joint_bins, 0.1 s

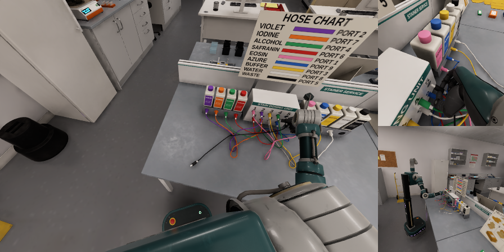R joints -7 37 36 87 16 -74 97, 397 -643 903, 58 5 -82, -36 -88 -30, 3, tips 19 34 107, 19 57 108, 6 46 62, -10 43 56, -22 42 51. Torso joints 805. Base. Head -15 56. Camera 120 -24 1514, 54 -14 -83, -26 -97 0

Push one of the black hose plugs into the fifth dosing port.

130 129 127 125 128 128 128 0 128 128 128 128 128 128 128 128 128 128 128 128 128 128 128 128 128 128 128 128 128
